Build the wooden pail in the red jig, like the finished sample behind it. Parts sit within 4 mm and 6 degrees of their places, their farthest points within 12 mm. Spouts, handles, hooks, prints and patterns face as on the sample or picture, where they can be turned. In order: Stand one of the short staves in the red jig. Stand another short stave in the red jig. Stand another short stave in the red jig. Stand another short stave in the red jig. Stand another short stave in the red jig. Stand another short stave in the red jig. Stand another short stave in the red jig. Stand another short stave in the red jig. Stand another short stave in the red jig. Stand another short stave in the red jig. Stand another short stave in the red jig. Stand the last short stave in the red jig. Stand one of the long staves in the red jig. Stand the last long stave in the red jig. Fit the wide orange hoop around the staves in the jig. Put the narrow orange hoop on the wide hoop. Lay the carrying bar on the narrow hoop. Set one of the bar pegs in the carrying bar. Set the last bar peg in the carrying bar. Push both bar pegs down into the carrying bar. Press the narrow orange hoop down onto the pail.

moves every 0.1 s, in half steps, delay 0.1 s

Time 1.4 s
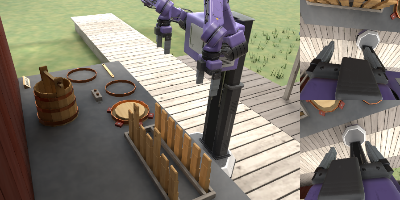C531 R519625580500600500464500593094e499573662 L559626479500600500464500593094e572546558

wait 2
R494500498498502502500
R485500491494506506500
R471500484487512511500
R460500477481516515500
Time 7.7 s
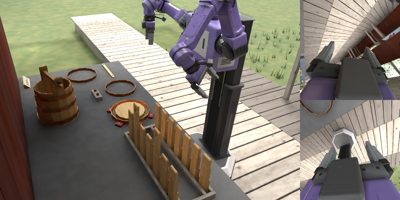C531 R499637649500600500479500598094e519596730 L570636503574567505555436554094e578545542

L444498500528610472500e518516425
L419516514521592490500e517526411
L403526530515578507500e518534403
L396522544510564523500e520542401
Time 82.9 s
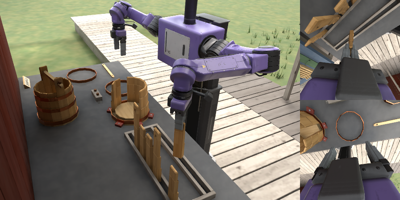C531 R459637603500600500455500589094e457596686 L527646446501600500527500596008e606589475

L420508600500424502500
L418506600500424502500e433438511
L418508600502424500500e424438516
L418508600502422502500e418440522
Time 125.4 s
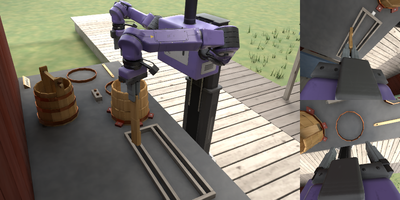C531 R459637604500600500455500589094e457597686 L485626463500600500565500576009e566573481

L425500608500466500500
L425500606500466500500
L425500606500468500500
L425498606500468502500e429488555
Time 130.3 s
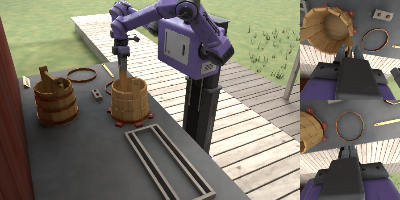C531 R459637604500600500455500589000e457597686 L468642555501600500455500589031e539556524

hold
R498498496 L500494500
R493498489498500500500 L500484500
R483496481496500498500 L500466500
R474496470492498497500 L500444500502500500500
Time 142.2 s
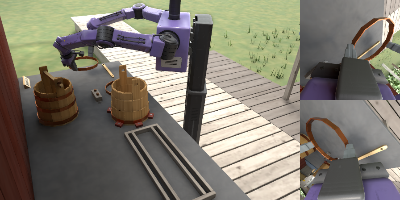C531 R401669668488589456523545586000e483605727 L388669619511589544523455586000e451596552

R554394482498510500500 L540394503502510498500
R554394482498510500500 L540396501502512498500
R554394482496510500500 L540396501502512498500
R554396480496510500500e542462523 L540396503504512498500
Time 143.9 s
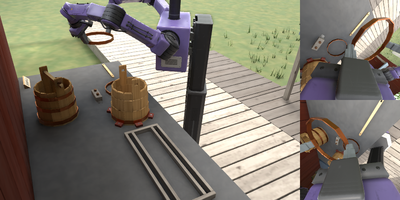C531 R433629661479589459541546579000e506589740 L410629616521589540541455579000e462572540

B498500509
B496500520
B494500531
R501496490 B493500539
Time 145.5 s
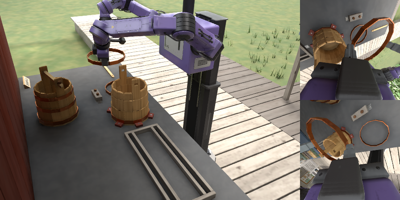C531 R446629586508589455484546588000e454588691 L455629536492589544484455588000e546572508

B487499569
B489499561
B491499554
R502498498 B492499546
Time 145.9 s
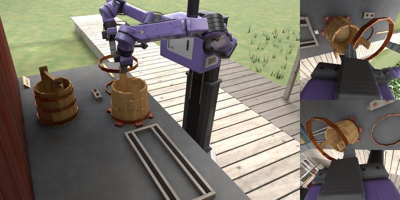C531 R458629567516589457468546583000e446588672 L477629519484589542468455583000e571572509

L495500512 B493499537
L495498512 B495499526
R502498498 L495498512 B497499515
R500498500 L493498511
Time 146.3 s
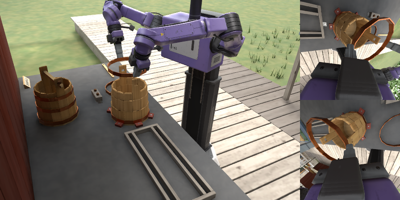C531 R466629559520589459460546579000e444588664 L489629513479589540459455580000e581572512

R500500498
hold
hold
hold
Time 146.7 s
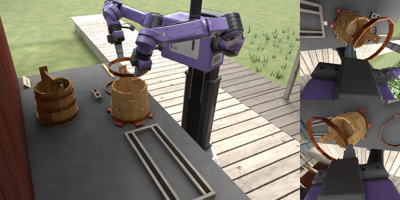C531 R465629559521589459460546579000e444589664 L489629513480589540459455580000e581572512

hold
hold
hold
R502506498 L497508512 B500500500
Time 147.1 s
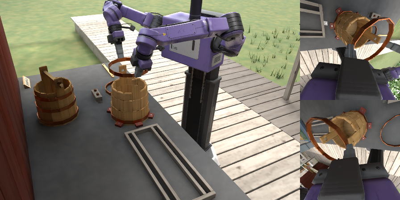C531 R466629559521589459460546579000e444589664 L489629513480589540459455580000e581572512

R502516500500500498500 L497518512504500500500
R502532500 L497532514
R502544498 L495542512
R502558496 L495558510
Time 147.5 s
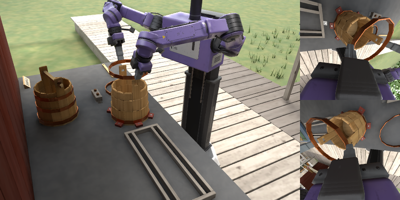C531 R465634559521589460460545580000e444590665 L489634514480589541459455579000e581574511

R502568496 L497568510
R504574496 L497576510
R504578496e492530497 L497578510
R504576496e493530493 L497580510
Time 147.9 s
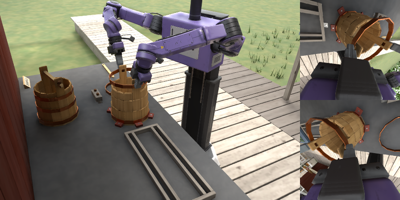C531 R465647559521589460460545580000e443594664 L489647514480589541459455579000e579578509

R504572496e492528495 L497574510
R504558496 L497558510
R504540496 L497540510
R504520496 L497520510
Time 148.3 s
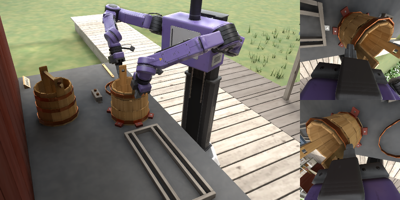C531 R465659559521589460460545580000e442598664 L489659514480589541459454579000e578582508

L499508510
hold
hold
hold
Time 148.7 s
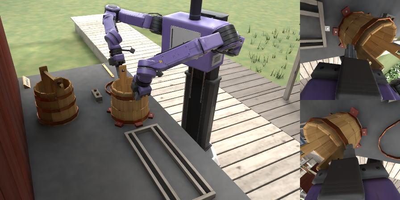C531 R465660560521589460460545580000e442598664 L489660514480589541459455579000e577582507

R504506494 L495508510
R507516493 L495516512
R507526491 L495528512
R507532489 L493534513e494524494
R507536489 L493538515e495528492
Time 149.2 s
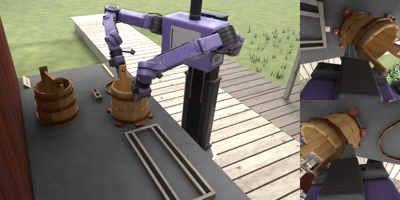C531 R465664559521589460460545580000e441599662 L489664514480589540459455579000e576584507

R509538489496500500500 L493538517e493526493
R509534487 L493536517e490518497
R509530487 L492534519504502502500
R509528487 L492530521
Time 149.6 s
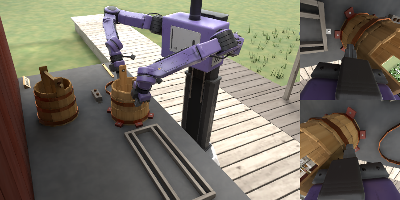C531 R466670559520590461460544580000e441601661 L488670514480590540459455579000e575588506

R509526485 L492530521
R509526485 L492528521
R509530485 L492534519
R508532481 L491538517
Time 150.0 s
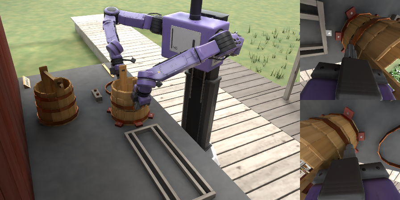C531 R466674560519590460459544580000e441602660 L489673515479590539460456580000e574590506

R506530478 L489540515506500500500
R506524480
hold
R506514480 L489518515
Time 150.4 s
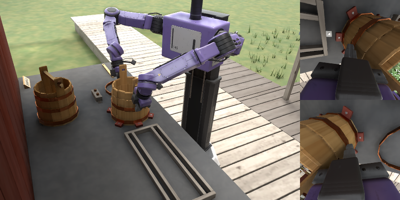C531 R466676560520589460460545580000e441602660 L489676515479589540459455579000e574591506

R506508480 L489510515
R505506482
L491508517
hold
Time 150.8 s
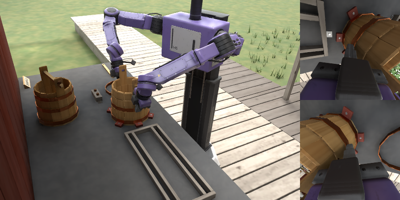C531 R466676559520589460459545580000e441602660 L489676514479589540459455579000e574591506

hold
R507502483 L491504517
R507500483e499506492 L491500517
R507496483e498506494 L490496519
R507492485 L490494519
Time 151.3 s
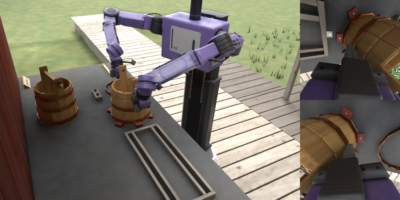C531 R466676559520590461459544580000e441603660 L489676514480590540459456580000e574591506

L490494519
hold
R509498487 L490500521
R509504485 L490504521
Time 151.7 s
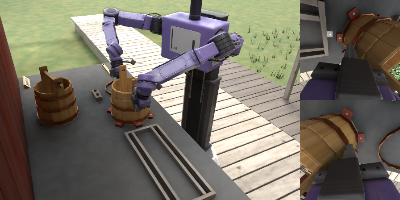C531 R466676559520590461459544580000e441603660 L488676514480590539459456580000e574590506

L490506519
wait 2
L490502521
hold
R509500487 L490502519
R507500493 L493502515
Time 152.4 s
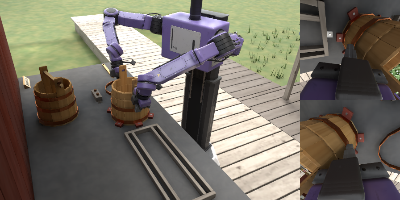C531 R466676559520590461459544580000e441603659 L488676514480590539459456580000e574590506

R502498498 L497500508
R495498510 L504498496
R490496521 L509498485
R488496527 L512496479
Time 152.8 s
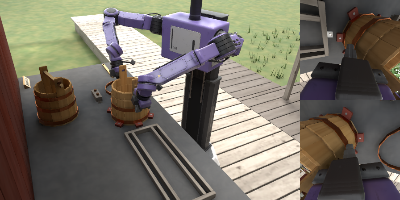C531 R465676560521589459460546579000e441603662 L489676513479589541460454579000e575591505

R490496523 L512496479
R495498514 L507498489
hold
hold
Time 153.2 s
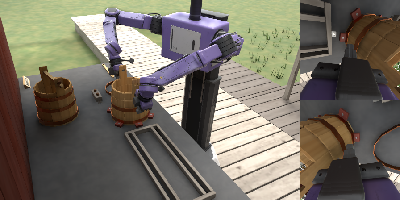C531 R464676564521589459460546579000e442604666 L490676510479588542460453579000e576592504

hold
R500500500
Le504508496
Le513522489
Le522540482
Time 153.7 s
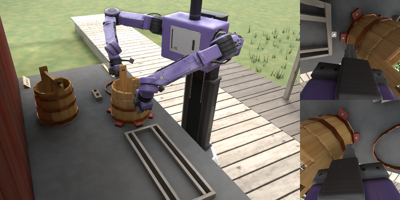C531 R463676564521589459460546579000e441604666 L490676510479588542460453579000e577593504

Le524554478
Le526558480
Le521558484
Le517560487
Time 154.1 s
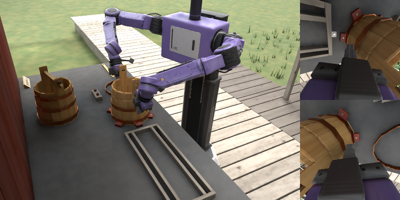C531 R463676564521589459460546579000e442604666 L491676510479588542460453579000e581603500

Le519564489
Re500496500 Le515562493
hold
hold
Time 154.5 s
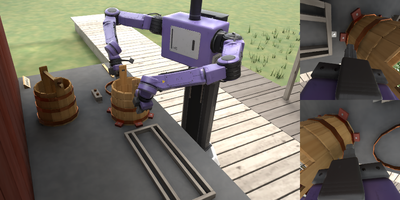C531 R463676564521589459460546579000e442604666 L491676510479588542460453579000e584613499

L500500500
hold
hold
hold
R496500506500498500500 L512500503
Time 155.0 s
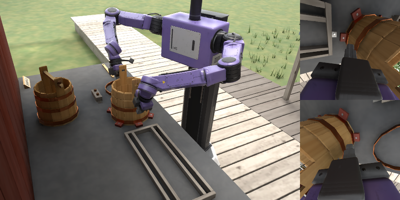C531 R463676564521589459460546579000e442604666 L491676510479588542460453579000e584613499

R493500513 L525500510500498500500
R488500525500496500500 L549500518500494500500e553500488
R485500533500492500500e507514535 L572498528500492500500e580496484
R479500542500490500500 L595500540500490500500e603492486
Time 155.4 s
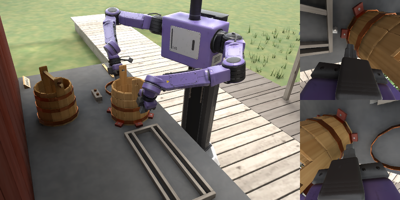C531 R461676567522589459458546578000e442604670 L498676513478589541458453578000e593612497

R474502552500488500500 L606502553500488500500e613490493
R467500562500486500500 L598498574500486500500e606492500
R462500571502484500500 L583498595502484498500e586496503
R460502577502484500500 L555500615502484498500
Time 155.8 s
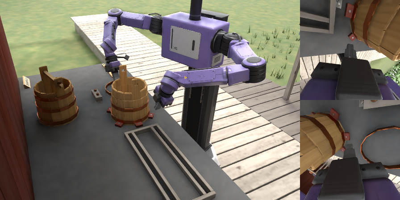C531 R455676580526589462450546573000e446608681 L517676527473589538450453573000e612611497

R458502579500484500500 L528502625502486498500
R458502577500484500500 L506502629500488500500
R456502577502482500500 L492502630500488500500e448494496
R458502577502482500500 L486502631500486500500e428496496
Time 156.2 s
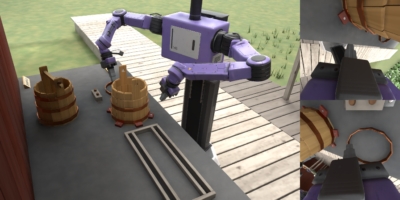C531 R448676592529589464444546569000e452612692 L518676548471589536445454569000e610609496

R458502579502482500500 L482502631502486500500e408492501
R458502579500482500500 L472500628502486500500e391488505
R460502577500482500500 L460500621502486500500e376490516
R460504575502484500500 L435502605500484500500e363492529
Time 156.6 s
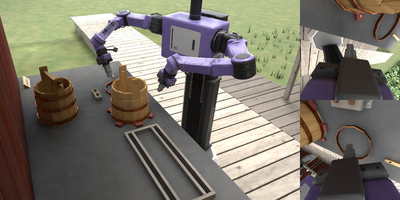C531 R440677608533589468435546561000e458615699 L513677573468589533438454563000e591608497

R462504569502486500500 L411500585500484500500e362496543
R465506561502486500500 L387498559500484500500e374502550
R472512552500488500500 L379500536502486500500e398508548
R481520537500490500500 L384504519502488502500e420512544
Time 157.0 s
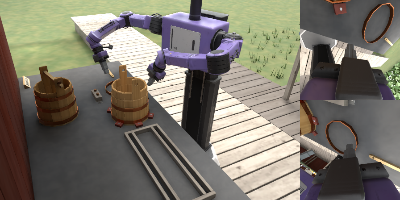C531 R434678619536589471431546555000e461616703 L493677584466589530432454557000e568607505

R488532523 L399510508500490502500e437518539
R493536513 L429530504500492502500
R495536508502498500500 L458546501
R500530504 L482552499
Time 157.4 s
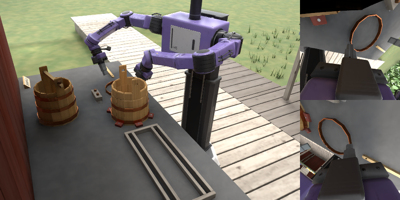C531 R433684621537589472430546554000e461616703 L482681586464589529430454555000e559611512

R500524500 L492540495
L498524498
R500506500 L500510498
hold
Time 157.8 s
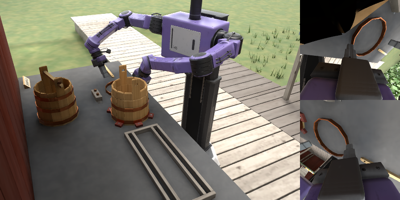C531 R433687621537589473429546554000e460616702 L481687585464589529430454554000e558614513

hold
hold
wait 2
R504506498 L498508502
R506516496 L496518504
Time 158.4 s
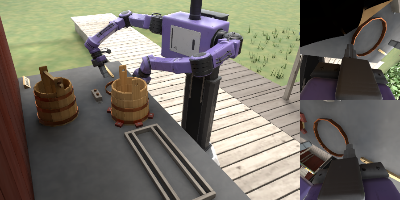C531 R433687621537589472430546554000e460616702 L481687585463589529430454554000e558614513

R510534495 L492534505e489526511
R513544491 L487544509500498500500e487534515
R517540489 L483540513
R519526485 L481528515
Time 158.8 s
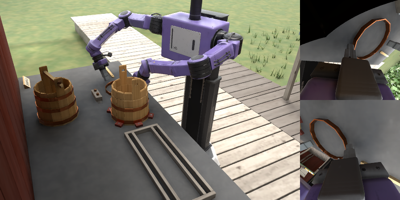C531 R435694620537589473430546554000e459616700 L479694587463589528430454554000e556619515

R519514487 L481514513500500500500
R517504487 L485504513
R513500491
R508498495 L494496506
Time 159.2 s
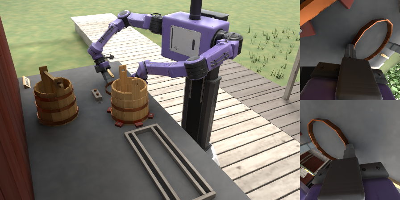C531 R437695618536589473429545554000e458615700 L476696588464589528429455554000e553620518

R506488494 L494486504
R506474494 L496472504
R509446493 L496446502e505476492
R511422489 L498422498e511462485
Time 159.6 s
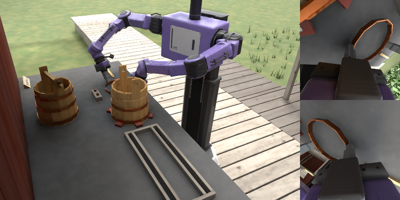C531 R437691618536589473429545555000e459616701 L476692588464589528429455554000e553617517

R513402483498502498500 L499398488502502502500e516452481
R518390475498504498500e507502509 L502388480502506502500e524446478
R518384469498506498500 L500382472e528444478
R521384468498506498500 L502382470504508502500e532446478
